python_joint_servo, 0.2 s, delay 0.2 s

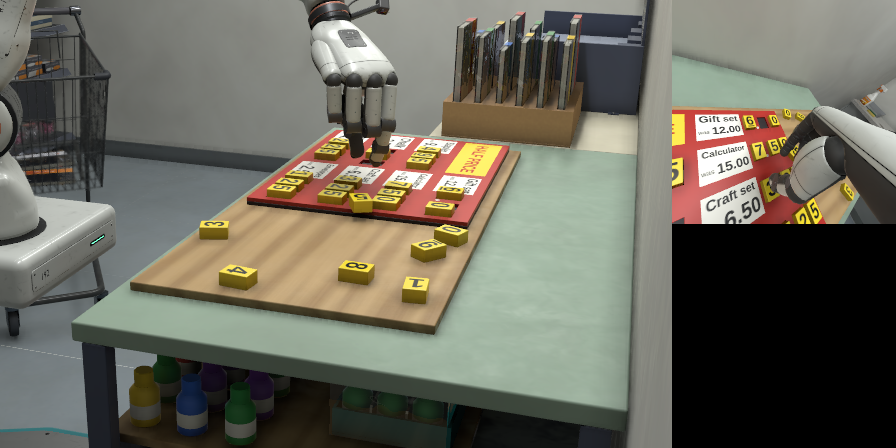R joints -28 13 99 -65 76 74, 625 150 948, 3 -3 -100, 66 -75 5, 20, tips 21 37 177, 21 96 178, 9 62 106, -14 57 94, -30 55 85. Torso joints 396. Base. Camera 949 -1244 1319, -24 91 -33, 96 26 2
arm.servo_j([-0.492, 0.227, 1.732, -1.128, 1.325, 1.284])
arm.gripper.move(0.020)
arm.move_thumb(0.021, 0.037, 0.177)
arm.move_index(0.021, 0.096, 0.178)
arm.move_middle(0.009, 0.062, 0.106)
arm.move_ring(-0.014, 0.057, 0.094)
arm.move_little(-0.030, 0.055, 0.085)
torso.move(0.396)
base.move(0.000, 0.000, 0.000)

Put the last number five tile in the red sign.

arm.servo_j([-0.364, 0.258, 1.699, -1.142, 1.409, 1.331])
arm.gripper.move(0.026)
arm.move_thumb(0.021, 0.034, 0.177)
arm.move_index(0.021, 0.099, 0.178)
arm.move_middle(0.008, 0.062, 0.105)
